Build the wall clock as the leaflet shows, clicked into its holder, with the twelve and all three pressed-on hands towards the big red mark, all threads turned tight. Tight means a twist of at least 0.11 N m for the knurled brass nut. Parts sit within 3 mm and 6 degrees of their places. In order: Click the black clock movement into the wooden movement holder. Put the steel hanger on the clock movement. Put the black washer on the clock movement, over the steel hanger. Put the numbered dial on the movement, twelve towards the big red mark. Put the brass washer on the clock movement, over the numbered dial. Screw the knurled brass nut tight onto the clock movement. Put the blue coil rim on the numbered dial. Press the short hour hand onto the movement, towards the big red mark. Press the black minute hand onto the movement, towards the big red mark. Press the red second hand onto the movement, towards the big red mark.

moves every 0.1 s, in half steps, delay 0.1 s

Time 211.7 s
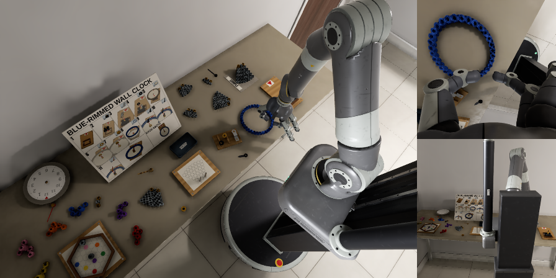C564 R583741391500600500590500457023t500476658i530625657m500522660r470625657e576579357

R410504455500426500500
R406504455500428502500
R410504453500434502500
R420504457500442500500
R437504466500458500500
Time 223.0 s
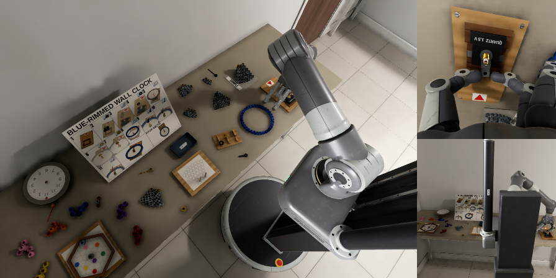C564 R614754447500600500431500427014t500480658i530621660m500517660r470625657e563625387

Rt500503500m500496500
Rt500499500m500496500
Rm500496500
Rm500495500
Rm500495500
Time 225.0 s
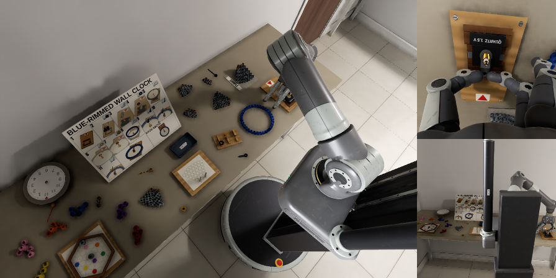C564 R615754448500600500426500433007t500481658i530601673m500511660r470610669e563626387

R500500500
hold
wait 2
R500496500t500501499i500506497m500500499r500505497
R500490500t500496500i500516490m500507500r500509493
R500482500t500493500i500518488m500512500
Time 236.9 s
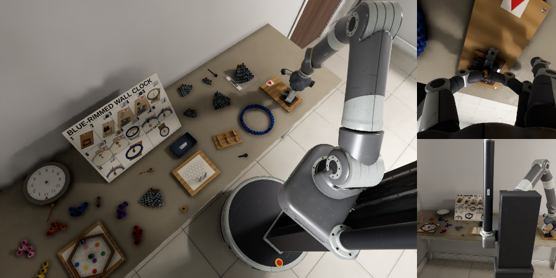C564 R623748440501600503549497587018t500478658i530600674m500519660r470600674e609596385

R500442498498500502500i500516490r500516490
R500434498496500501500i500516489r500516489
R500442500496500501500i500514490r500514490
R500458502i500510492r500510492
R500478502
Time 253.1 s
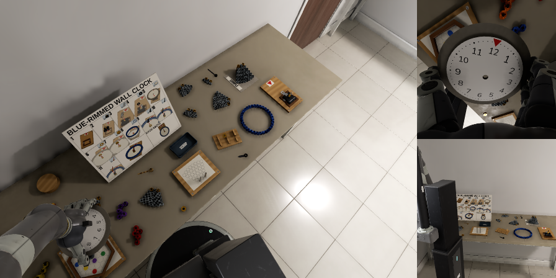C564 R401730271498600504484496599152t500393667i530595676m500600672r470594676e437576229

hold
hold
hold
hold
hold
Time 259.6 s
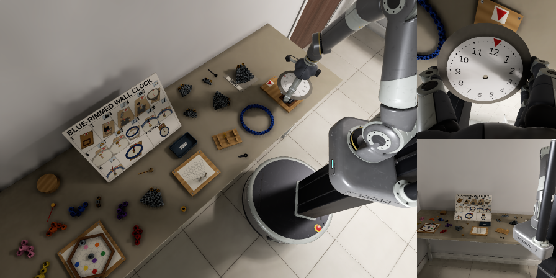C564 R621730441502600504556496583152t500393667i530595676m500600672r470595676e619576387

hold
hold
hold
R504514498 B500500500
R507532498498500499500
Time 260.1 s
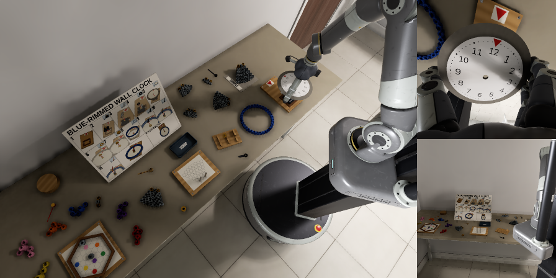C564 R621731441502600504555495583152t500393667i530595676m500600672r470595676e619577388

R508546499
R506550499498502499500
R504550498
R500546500
R500536500
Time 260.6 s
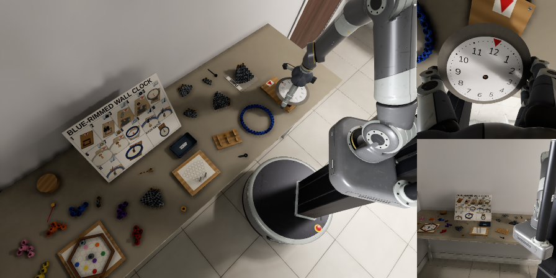C564 R623745441504600502556496583152t500393667i530595676m500600672r470595676e617585398

R500524500
R500516500
R498514499
R500508500
hold
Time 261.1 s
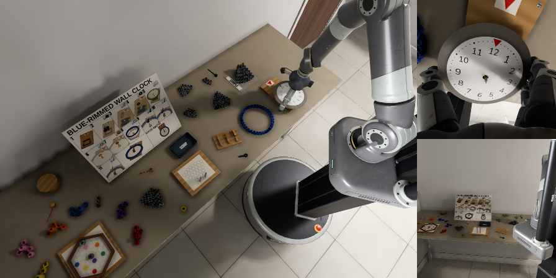C564 R623750441504600502556496583152t500393667i530595676m500600672r470595676e617589402

hold
hold
R500506500
R500512500
R500514500
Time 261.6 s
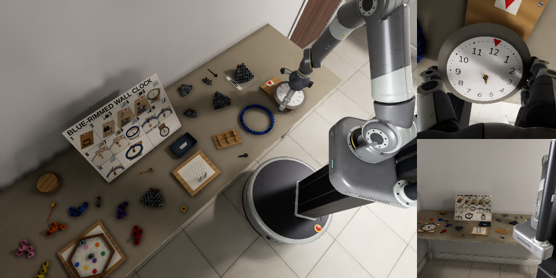C564 R623751441503600502556496583152t500393667i530595676m500600672r470595676e617590403

R500512500
hold
hold
R501500498
hold
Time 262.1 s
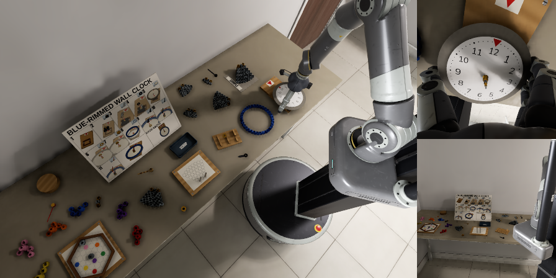C564 R623753441503600503556496583152t500393667i530595676m500600672r470595676e617591404

Rt500504502r500497501
Rt500501500i500499500m500499500r500499500
R500498500t500499499i500501499m500501499r500501499
R500492500t500498499i500503499m500503499r500502499
R500488500t500497498i500504498m500504497r500504498
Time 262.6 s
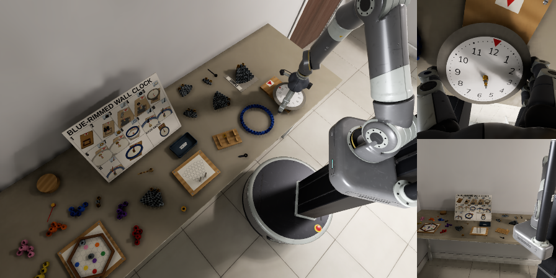C564 R623752441503600502556496583152t500392666i530596675m500601672r470596675e617590404

R498480499499500502500t500496496i500505497m500505496r500505497
R498472499t500490491i500515489m500512491r500517487
R502468501498498503500t500489490i500520486m500515490r500521485
R502468501496498505500r500517488
R502480501496500505500t500496496m500507496
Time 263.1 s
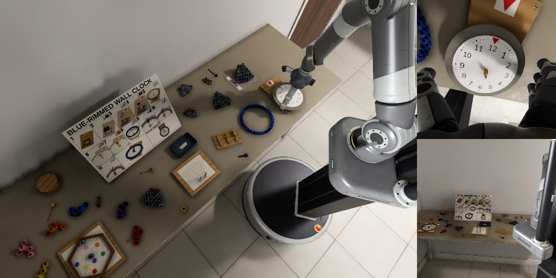C564 R623745441501600501556499583152t500382657i530615662m500616661r470616662e620585399

hold
hold
hold
Ri500502499
Rt500503503i500503499m500496503r500502499
Rt500512511m500487510
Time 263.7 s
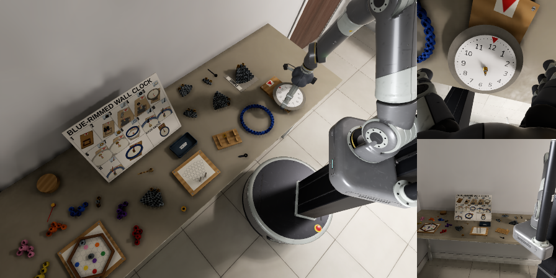C564 R623744441500600500556500583152t500381656i530619660m500618660r470618660e621585399

Rt500521517i500501501m500478515r500505498
Rt500524517i500504498m500476515r500501500
Ri500504497r500500501
Rr500502499
hold
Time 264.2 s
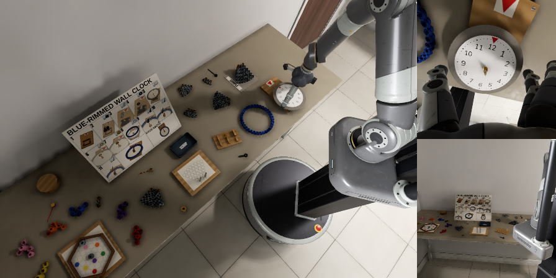C564 R623744441500600500556500583152t500405675i530624658m500592678r470623659e621585399

Ri500501499
R498496499t500505500m500495500
R497478498t500513500m500487500
R491456493500498500500t500512500
R467438477500490500500t500511500m500489500
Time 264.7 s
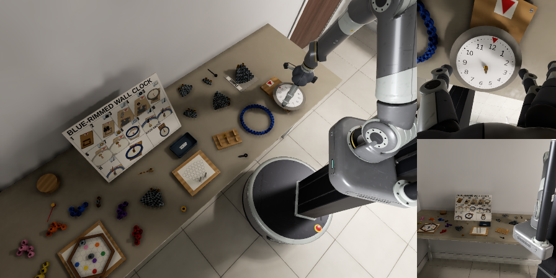C564 R622739440500600500555500583139t500417676i530624657m500579679r470625657e621581395

R441434459498482499500t500508500m500489500
R416454445498476499500t500507500m500489500
R401480436500472500500t500506500m500489500
R393494429500468500500t500506500m500489500
R391498428498468499500t500507500m500489500
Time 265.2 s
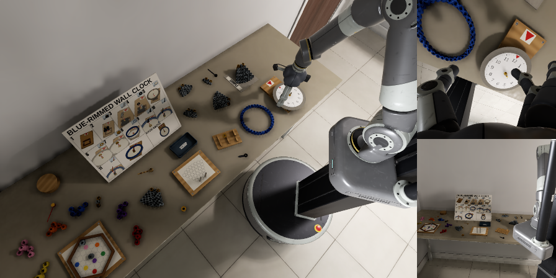C564 R599729425500600500534500594113t500428676i530624657m500564678r470625657e614574377

R394500428498468499500t500508500m500489500
R394502431500466500500t500509500m500489500
R394500431499466502500t500509499m500489498
R393500429499466502500t500509499m500488493
R393500429500466500500t500509499m500488487
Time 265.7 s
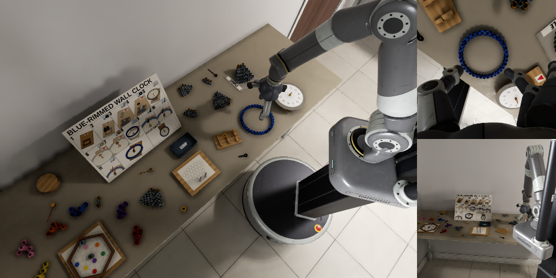C564 R569729405500600500503500600083t500439676i530624657m500546676r470625657e602575365

R394500431500466500500t500509500m500487484
R394502431499468502500t500509500m500489489
R396510432499472502500t500512494m500490494
R411532441499474502500t500512490m500491499
R428552452499478502500t500512486m500494500
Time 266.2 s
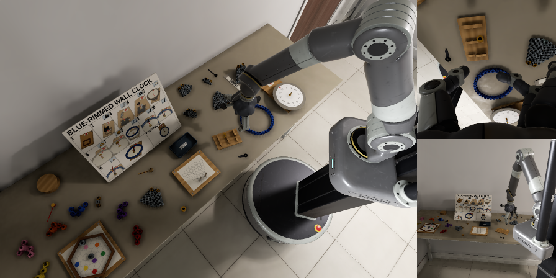C564 R541732386501600500473500596050t500455671i530624657m500528660r470625657e589582357

R457556474500484503500t500513487m500495500
R483546489500490503500t500510491
R498524499t500507496
R502508501t500505499
Rt500505501
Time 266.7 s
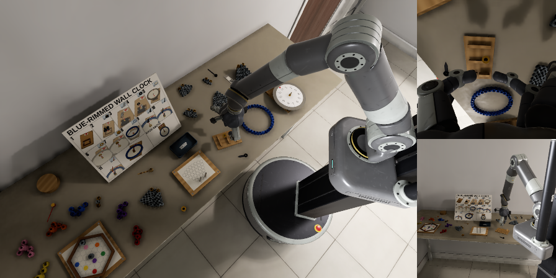C564 R535742383500600500465500594030t500470658i530624657m500523660r470625657e582589357

R502500501500500500500t500504500
Rt500505499i500499502m500496498r500499501
R500502500t500503500i500501500m500500499r500500499
R494518498t500502499i500498502m500496498r500499501
R491536495t500501500i500499500m500502501r500501499
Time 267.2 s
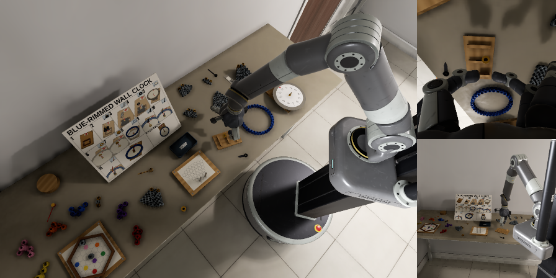C564 R535743383500600500465500594024t500474658i530625657m500521659r470622659e581590358

R494548495500498500500i500500499r500504497
R497546498i500505496r500503497
R499536502i500505496r500501499
R500526500
R500514500
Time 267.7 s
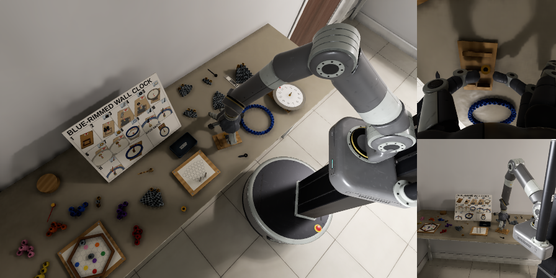C564 R534754382500600500464500593025t500475658i530624658m500523660r470625657e575598360

hold
hold
hold
R500500500t500504500m500496500
R500502500t500505500m500495500
Rm500495500
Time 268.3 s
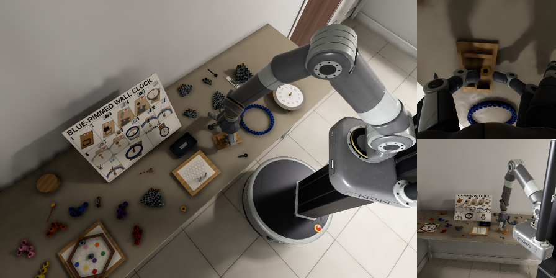C564 R534755382500600500465500593019t500477658i530625657m500520660r470625657e575598360

Rt500504500m500495500
Rm500495500
Rt500503500m500495500
Rt500503500m500495500
Rt500499500m500499500
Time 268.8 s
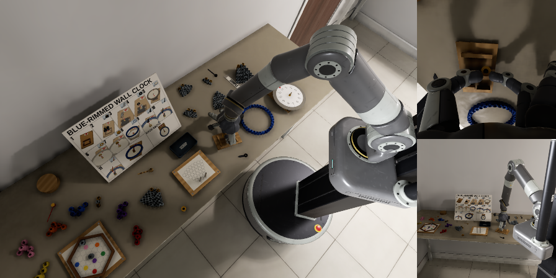C564 R534755382500600500465500594010t500481658i530625657m500514661r470625657e575598360

Rt500501499i500498501m500496498r500498502
Rt500502498i500494505m500495497r500493506
Rt500503498i500493506m500494497r500493506
Rt500503499i500492506r500492506
Ri500492506r500492506
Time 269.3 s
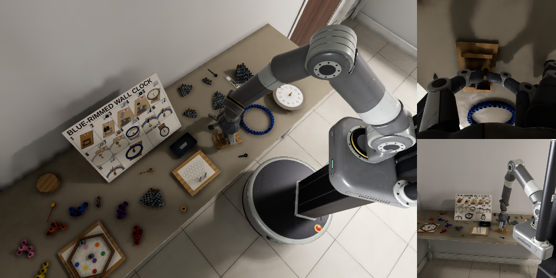C564 R534755382500600500465500593003t500483657i530617663m500509658r470617663e575598360

Rt500494501i500507494m500512502r500507494
Rt500491501m500515502r500510492
hold
Rm500506501
hold
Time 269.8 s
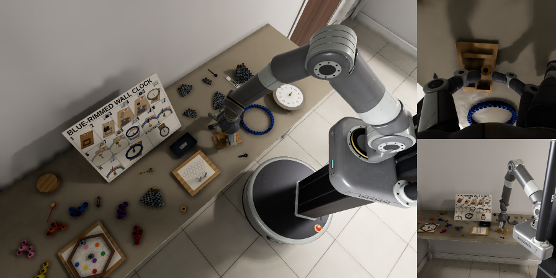C564 R534755382500600500465500593024t500475657i530624657m500523660r470625657e575598360

hold
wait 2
R500492500
R500480500
R503464500
R503450500
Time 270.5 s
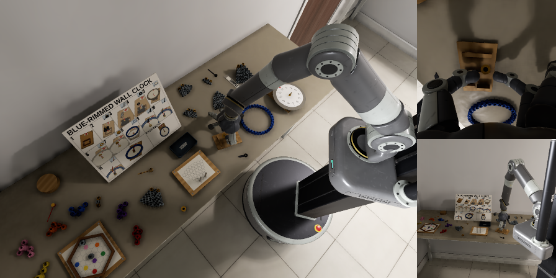C564 R534752382500600500464500593025t500474658i530624657m500523660r470625657e577595359

R500448500
R500456500
R500476500
R500492500
hold
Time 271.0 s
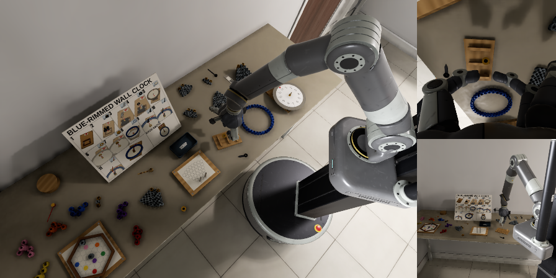C564 R534742382500600500465500594025t500474658i530624657m500523660r470625657e582589357

hold
R498520499
R496540499
R496550499
R497548500
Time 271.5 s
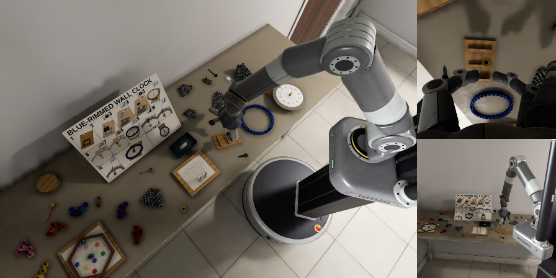C564 R533747382500600500464500593025t500474658i530624657m500523660r470625657e578594358

R500538500
R501524498
R500512500
hold
hold
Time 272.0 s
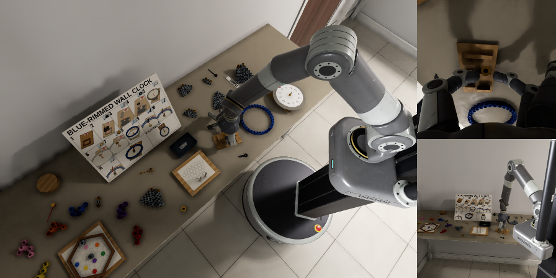C564 R533755382500600500465500593025t500474658i530624657m500523660r470625657e574599360

hold
R500502500t500506500m500495500
hold
R500502500m500495500
Rt500504500m500495500
Rm500495500
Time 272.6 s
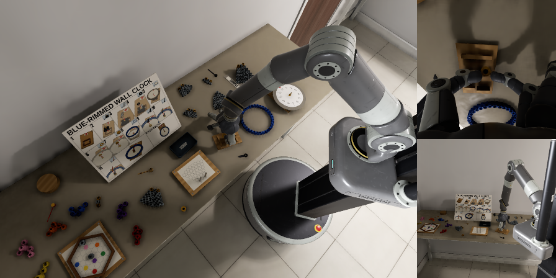C564 R533755382500600500465500594014t500480658i530624657m500517660r470625657e574599360

Rt500503500m500495500
Rt500504500m500495500
Rt500500499m500498499
Rt500501498i500496503m500496497r500497502
Rt500501498i500493506m500495496r500493506
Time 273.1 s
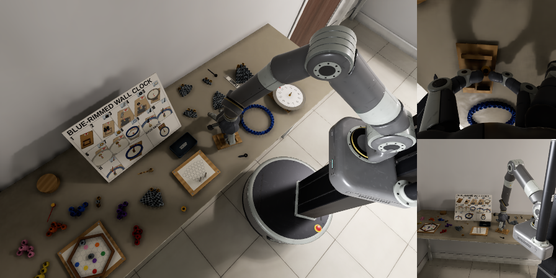C564 R533755382500600500465500593007t500482657i530623658m500513660r470624658e574599360

Rt500503499i500492506m500495498r500493506
Ri500492506r500492506
Rt500504501i500506495m500498502r500505495
Rt500504501i500509493m500498502
Rt500504501
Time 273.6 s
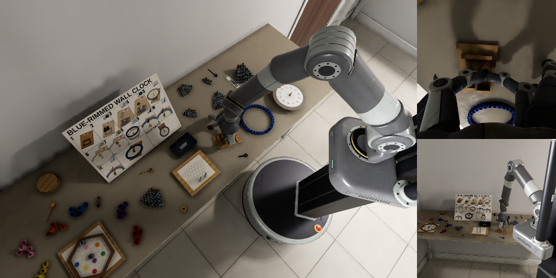C564 R533755382500600500465500594000t500486657i530623658m500508660r470622659e574599360

Rt500501501m500502501
Rt500490501m500512500
Rt500484502m500515500
Rt500482501
Rt500490499
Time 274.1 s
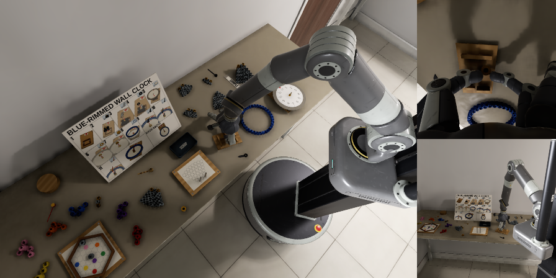C564 R533755382500600500465500593022t500476658i530625657m500521660r470624657e574599360

Rt500495500
Rt500500499
R500496500t500503500
R500490500
R498486499503500492500
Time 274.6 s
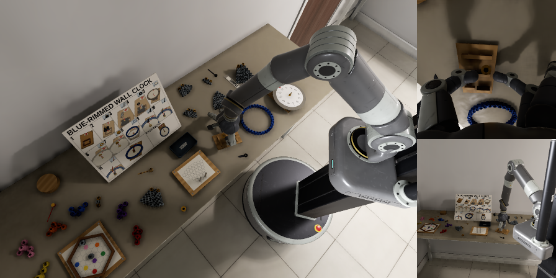C564 R533754382501600500465500594026t500473658i530625657m500523660r470624657e575598359

R495484496510502480500
R488486493518502471500
R485490493520502468500t500501500
R485492493520500468500
R485494493519500469500
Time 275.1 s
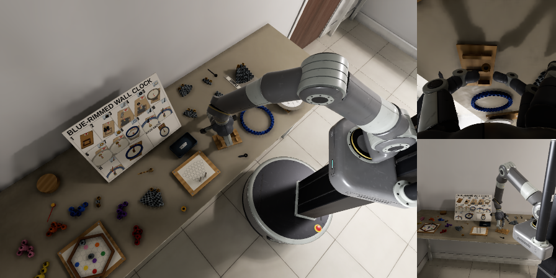C564 R531751381524596514465495594025t500474658i530625657m500523660r470624657e567606340

R486496495514500475500
R494498498
hold
hold
R501502498
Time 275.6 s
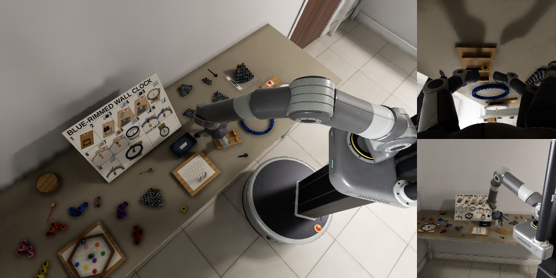C564 R530750381534592519465493593025t500475658i530625657m500523660r470624657e564613335

R504512501500500503500
R509522505
R509524505499500504500
R508520503
R506516502
